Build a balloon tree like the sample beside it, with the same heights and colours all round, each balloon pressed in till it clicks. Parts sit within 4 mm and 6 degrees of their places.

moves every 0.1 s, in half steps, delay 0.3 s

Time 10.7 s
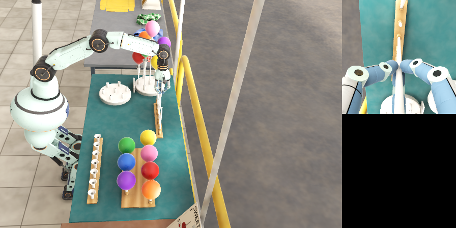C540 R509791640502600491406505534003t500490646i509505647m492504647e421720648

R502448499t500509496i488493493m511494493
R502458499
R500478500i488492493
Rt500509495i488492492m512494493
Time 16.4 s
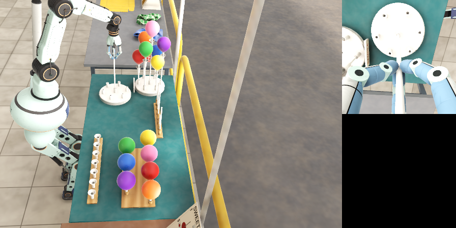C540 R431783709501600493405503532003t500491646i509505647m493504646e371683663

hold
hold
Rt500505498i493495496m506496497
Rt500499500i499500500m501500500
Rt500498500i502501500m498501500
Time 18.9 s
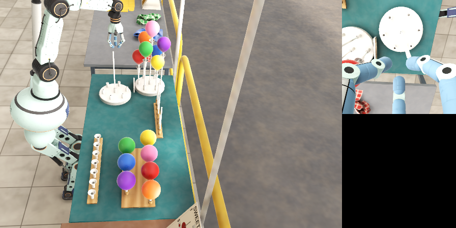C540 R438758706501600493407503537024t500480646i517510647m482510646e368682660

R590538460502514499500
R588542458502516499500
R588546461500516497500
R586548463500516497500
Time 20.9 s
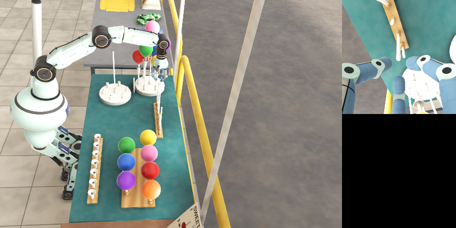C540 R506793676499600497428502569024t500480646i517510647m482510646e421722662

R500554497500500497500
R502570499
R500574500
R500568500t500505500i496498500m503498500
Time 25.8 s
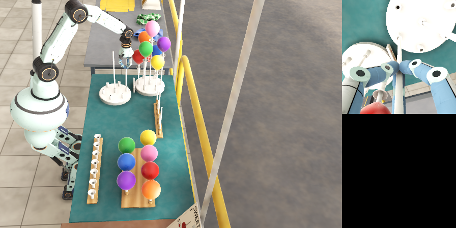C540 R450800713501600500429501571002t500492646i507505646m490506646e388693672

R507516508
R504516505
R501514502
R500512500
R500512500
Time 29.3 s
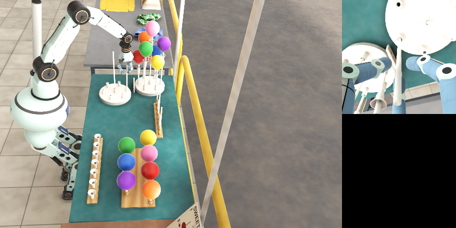C540 R451804714503600502429500571024t500480646i517510646m483510646e389693672

R505448485498502501500
R511462467498504501500
R524476439498508501500
R533490416498510501500
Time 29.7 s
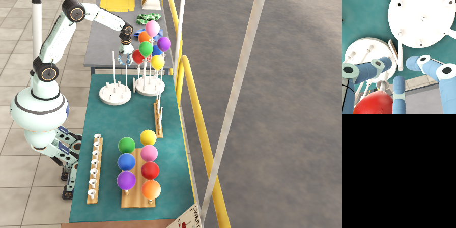C540 R451791712502600502430500571024t500480646i517510646m483510646e384690669

R537500402498514501500
R541504401498516501500
R549506407498516501500
R560510414497516500500
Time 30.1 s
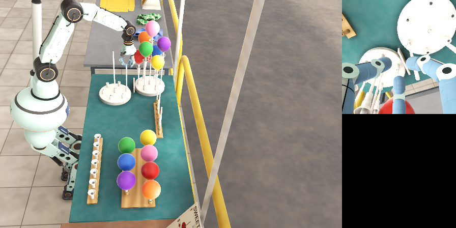C540 R457788695501600501436500577024t500480646i517510646m483510646e384689663

R568512420497516500500
R576510426497518500500
R583508431497518500500
R587508436496516501500
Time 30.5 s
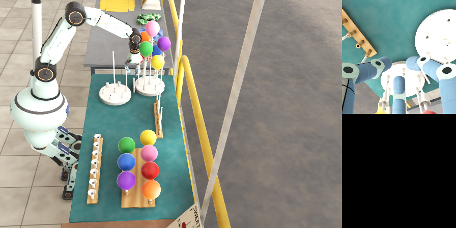C540 R470790676501600500446500584024t500480646i517510646m483510646e392692659

R589510441497516500500
R592510447497516500500
R586508453497512500500
R575508462499508498500
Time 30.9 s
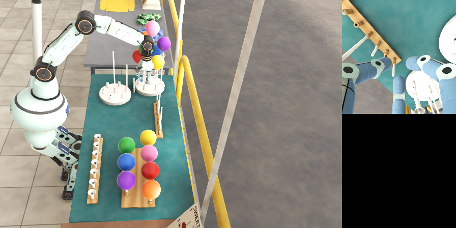C540 R489791661499600498457501590024t500480646i517510646m483510646e407703655

R559506470499508498500
R540504482
R519502491
hold
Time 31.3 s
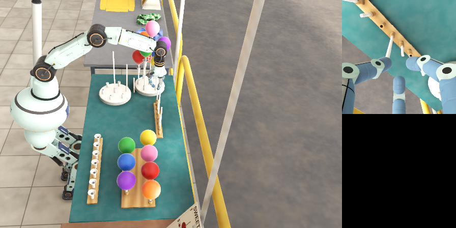C540 R505793652499600497464502593024t500480646i517510646m483510646e420719652

hold
R498516501
R498538501502502499500
R498558501
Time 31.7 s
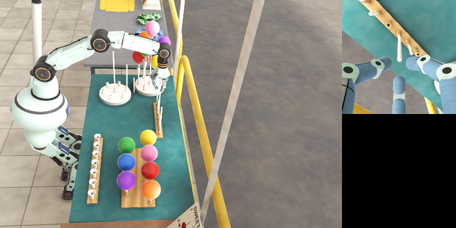C540 R508793651499600497465502594024t500480646i517510646m483510646e422722651

R500570500
R500574500
R500570500t500504500i496498500m503498500
R500552500
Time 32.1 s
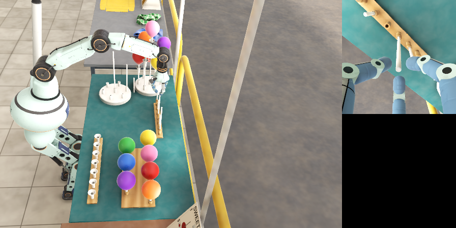C540 R508805651499600498466502594024t500480646i517510646m483510646e423724651

R500532500i496498500m503498500
R500516500t500504500i496498500m503498500
R500506500i496498500m503498500
Rt500504500i496497500m503498500
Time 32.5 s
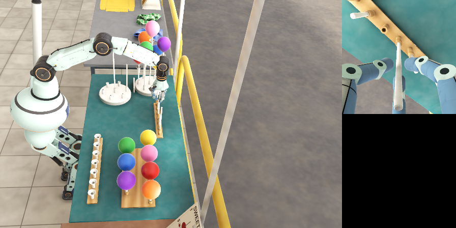C540 R508817651499600498466502594017t500484646i514508646m485509646e425728651

Rt500504500i496497500m504498500
Rt500504500i496497500m504498500
Rt500504500i495498500m504498500
Rt500501500i499500499m500499500
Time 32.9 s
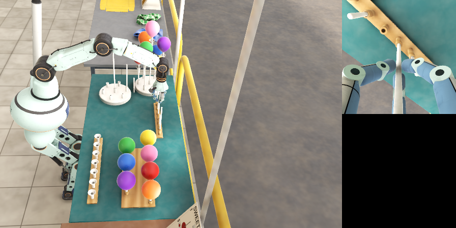C540 R508817651500600498466502594008t500488646i510506647m489507646e425728651

Rt500503498i494497496m505497497
Rt500507496i489494493m510494493
Rt500510494i486492491m514492491
Ri487492492
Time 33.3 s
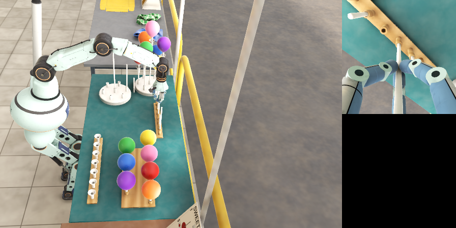C540 R508817651500600498466502594005t500490647i508505647m490506647e425728651

Rt500509495m512493493
R500496500
R500482500
R500464500
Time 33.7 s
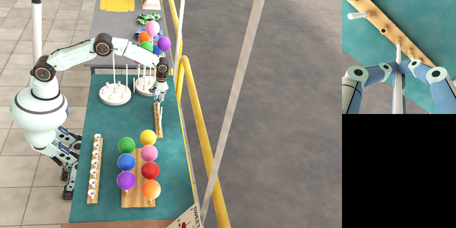C540 R508817651500600498466502594003t500491645i507504646m491505646e425728651

R500448500
R500440500
R500446500
R500460500
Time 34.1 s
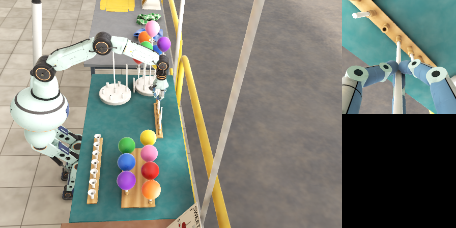C540 R508810651500600498466502594003t500491646i507504646m491505646e424725651

R500478500
R500494500
R500500500
hold
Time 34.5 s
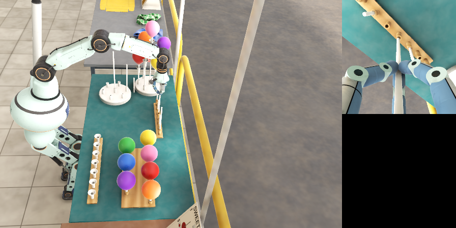C540 R508801651500600498466502594003t500491645i507504646m491505646e422722651

R497500503
R481498509
R460496518
R435492529500502500500
R414490537
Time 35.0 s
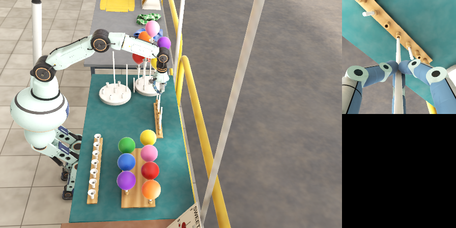C540 R506801652499600498466502594003t500491645i507504646m491505646e421721652

R403490541500502500500
R400490544501502502500
R400490544501504502500
R402490545501504502500
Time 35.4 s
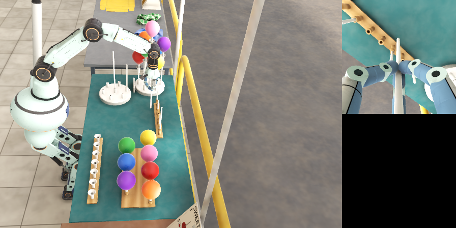C540 R489799660500600498467502594003t500491645i507504646m491505646e408705655

R400492544501504502500
R400494544
R400494544501502502500
R402494545501504502500
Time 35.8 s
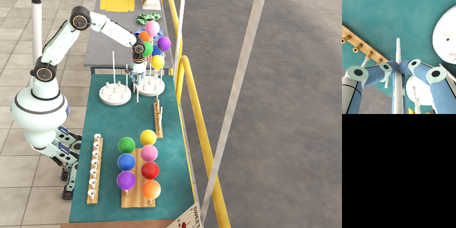C540 R467797670500600499470502595003t500491645i507504646m491505646e392692657

R402496545
R403500544501502502500
R408504540501502502500
R419508535
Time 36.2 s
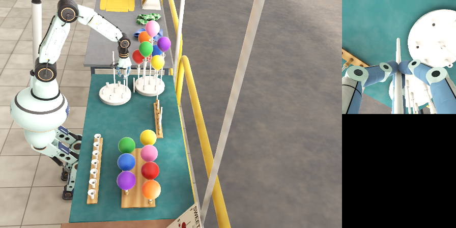C540 R445796680501600499472501596003t500491645i507504646m491505646e377684658

R443514526500502503500
R466516516
R485512507
R497504503
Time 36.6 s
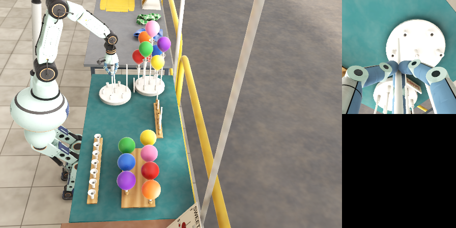C540 R427798687501600499473501596003t500491645i507504646m491505646e367681656

R500500500501500502500
hold
hold
R503510503
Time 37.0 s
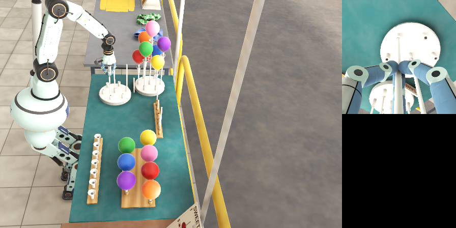C540 R425800688500600499473500596003t500491645i507504646m491505646e367681657

R504518505
R504518505i489492492
R501512502
R500510500
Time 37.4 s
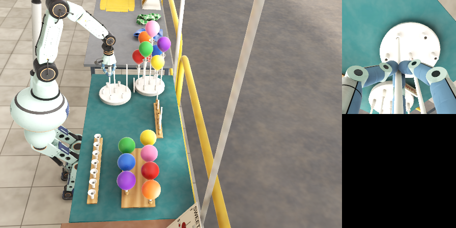C540 R426802689499600500473500596003t500491645i507504646m491505646e369682658

R500512500
hold
hold
hold
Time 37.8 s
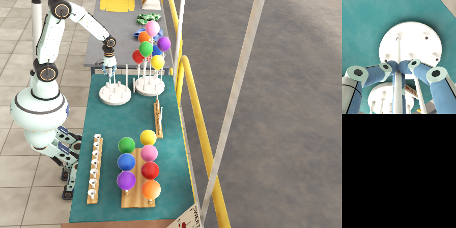C540 R426804689499600500473500596003t500491646i507503646m491505646e371682659

hold
hold
Ri489493493
R500502500
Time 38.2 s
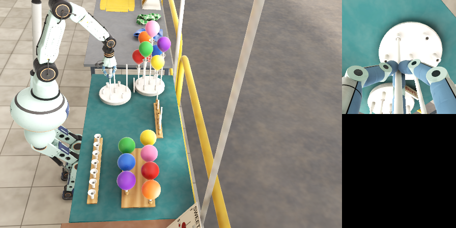C540 R426805689499600500473500596003t500491646i507503646m491505646e371682659

R500512497
R500526497
R500532500
R501532502
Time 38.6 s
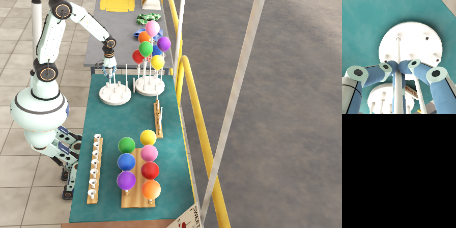C540 R426806689499600500473500596003t500491646i507503646m491505646e372683659

R501520502502500499500
hold
R499500498
hold
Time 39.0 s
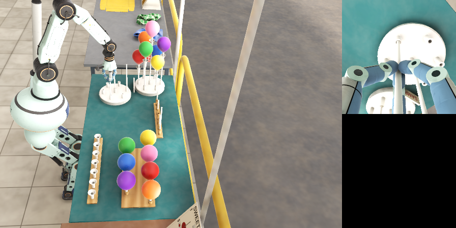C540 R426812689500600500473500596003t500491646i507503646m491505646e376684661

Rt500508496i491495495m510494494
Rt500503499i496498498m504498498
Rt500499500i501500500m499500500
Rt500497500i503501500m497502500
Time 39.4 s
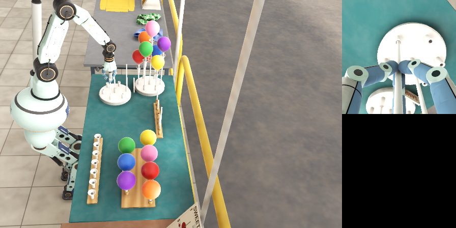C540 R426812689500600500473500596003t500491646i507504646m491505646e376684661

Rt500495500i504502500m496502500
Rt500491500i509506500m492504500
Ri508505500m494503500
Ri505504500
Rm499501501
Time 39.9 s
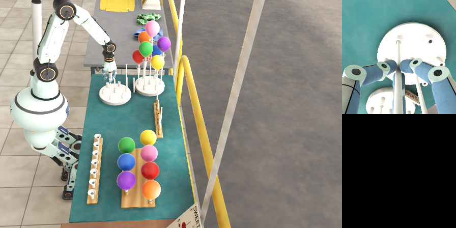C540 R426812689500600500473500596010t500486646i511505646m488507646e376684661

hold
hold
hold
hold
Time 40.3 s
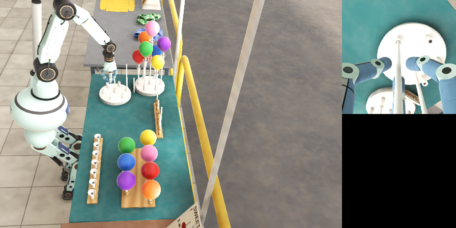C540 R426812689500600500473500596024t500480646i517510646m483510646e376684661

R500480500
R500458500
R500444500
R500438500
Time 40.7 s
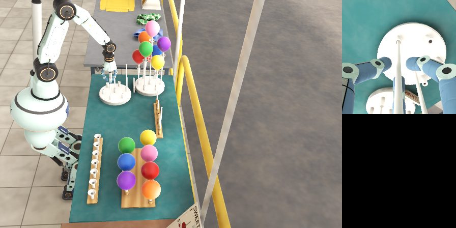C540 R426812689500600500473500596024t500480646i517510646m483510647e375684660

R500434500
R502438499
R512448490
R527464477t500500501
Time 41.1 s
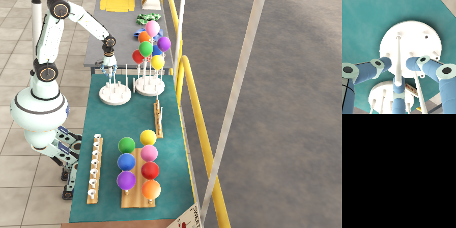C540 R426799689500600500473500596024t500480646i517510646m483510647e366680656

R553476457
R573484440498500501500
R580490431
R582496430
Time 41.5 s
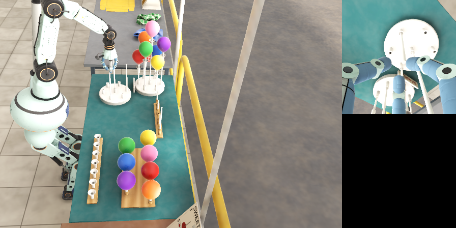C540 R430789685500600500473500596024t500480647i517510646m483510647e364680654

R585498430499502498500
R585498430
R583498428
R582500430497500500500
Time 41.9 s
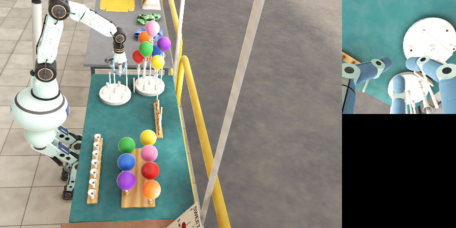C540 R448786670499600500474500596024t500480647i517510646m483510647e375683654

R582500430
R583502431
R583502428
R582504430499502498500
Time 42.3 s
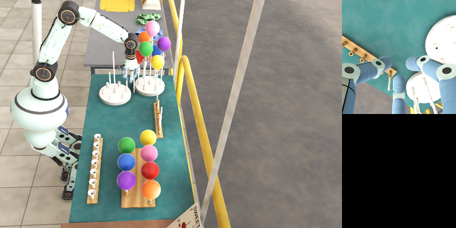C540 R466786654498600499474500597024t500480647i517510646m483510647e389690651

R582504430
R583506431
R585508430
R580512431497500500500
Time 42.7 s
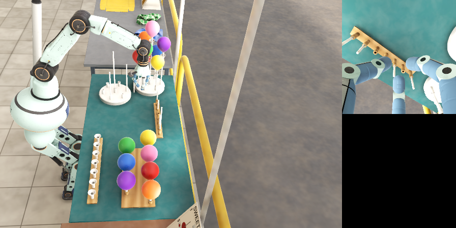C540 R484786638498600499475501597024t500480647i517510646m483510647e404701645

R574516436
R566520445
R547522462
R527522479
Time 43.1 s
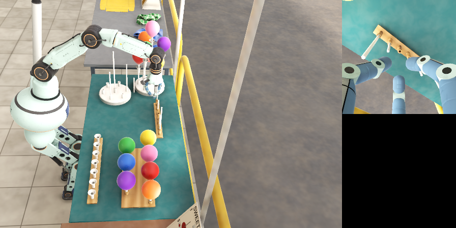C540 R502788623497600498475501597024t500480647i517510646m483510647e420720637

R512514490
hold
hold
hold
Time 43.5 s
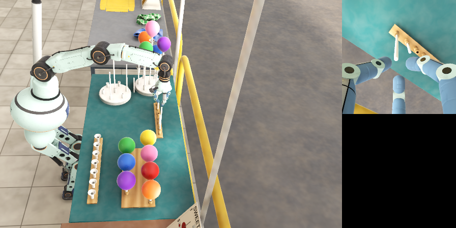C540 R511793616498600498475502597024t500480647i517510646m483510647e427733633

R500518503
R501538504500502497500
R501558502
R500572500
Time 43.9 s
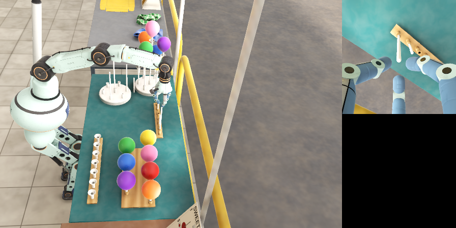C540 R511794615498600498475502597024t500480647i517510646m483510647e427732633

R500574500
R501568502t500506500i497498501m505497500
R500552500
R500536500t500506499i496498500m505497499
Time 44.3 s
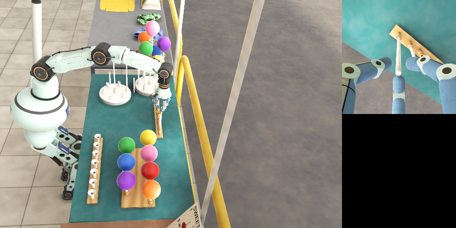C540 R511807616499600498476502597024t500480647i517510646m483510647e427734634

R500514500t500506500i495497500m505497500
R500504500t500505500i495497500m505497500
Rt500505500i495497500
Rt500506500i495497500m505497500
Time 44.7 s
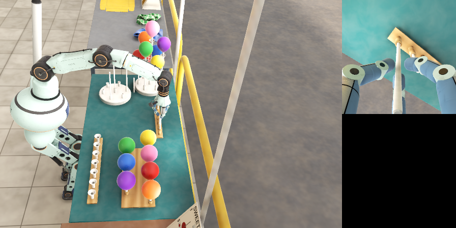C540 R511817616499600498476502597014t500486647i514508647m488507647e428736634

Rt500502499i498498499m502499499
Rt500505497i493496495m508496495
Rt500509494i487493491m513493491
Rt500511493i485492490m515492490
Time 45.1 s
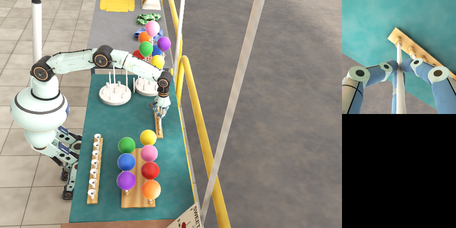C540 R511817616499600498476502597005t500491648i510506648m491505648e428736634

Rt500510494i486492491m514492491
hold
hold
R500480500
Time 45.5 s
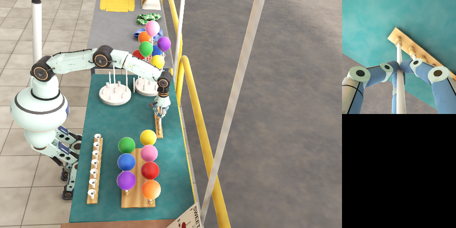C540 R511818616499600498476502597002t500492646i509505646m492504646e428736634

R500460500
R500446500
R500442500
R500448500
R500458500
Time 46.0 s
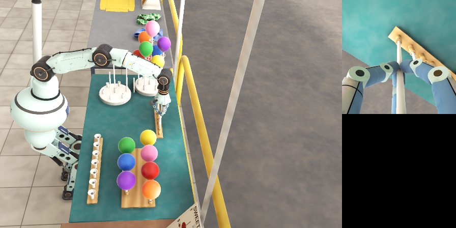C540 R511810616500600498476502597002t500492646i509505646m492504646e427734634

R500478500
R500494500
hold
hold
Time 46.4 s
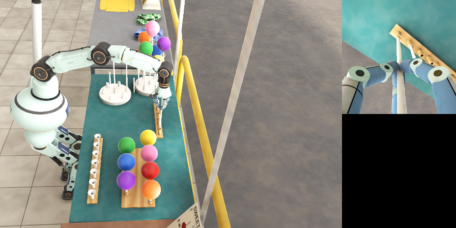C540 R511801616500600498476502597002t500492646i509505646m492504646e426732634

R499480498
R497456500
R490428503
R479410510
R465402514
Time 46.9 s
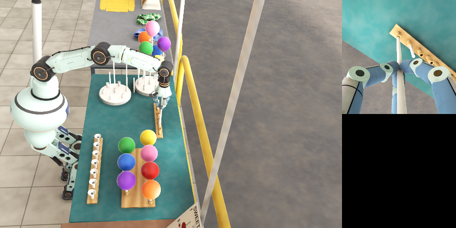C540 R511798616499600498476502597002t500492646i509505646m492504646e426731634

R450408519
R434420525501500502500
R422432532
R414446535501502502500
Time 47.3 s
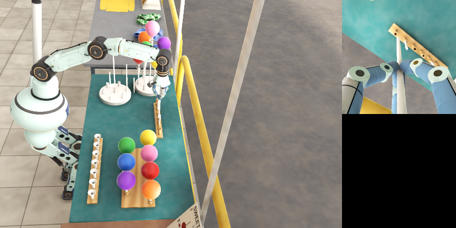C540 R505779618500600498476502597002t500492646i509505646m492504646e418717636

R408456537
R404468538
R402478539501500502500
R403484544
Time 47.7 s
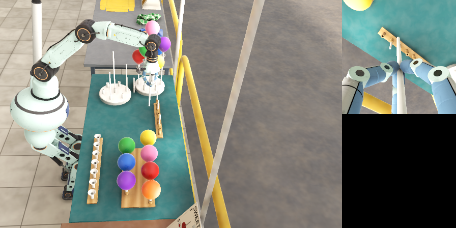C540 R487765625500600498477502597002t500492646i509505646m492504646e400697642

R406486547501502502500
R409486554
R410486561
R416486567501500502500
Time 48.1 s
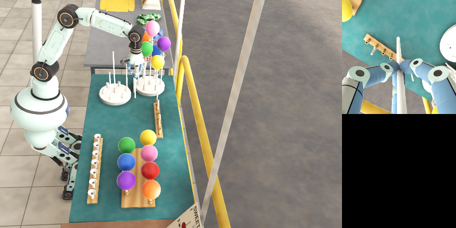C540 R466760634500600499477501597002t500492646i509505646m492504646e378684648

R422486572
R430486578501502502500
R437486586
R442484592
